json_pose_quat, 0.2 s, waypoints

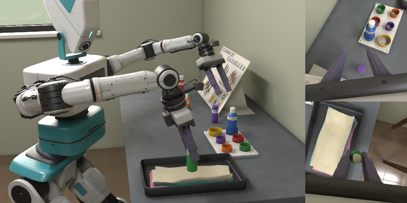R 607 -206 143, 25 18 -95, 58 -82 0, 31. L 567 405 164, 49 -28 -82, -50 -87 0, 56. Base. Camera 892 -1193 654, -36 88 -32, 93 38 -2
{"right": {"position": [0.607, -0.206, 0.143], "rotation": [0.047, -0.942, -0.299, -0.148], "gripper": 0.031}, "left": {"position": [0.567, 0.405, 0.164], "rotation": [0.076, 0.922, -0.248, 0.289], "gripper": 0.056}, "base": [0.000, 0.000, 0.000]}

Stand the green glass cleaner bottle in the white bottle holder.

{"right": {"position": [0.606, -0.206, 0.143], "rotation": [0.048, -0.941, -0.300, -0.151], "gripper": 0.027}, "base": [0.000, 0.000, 0.225]}
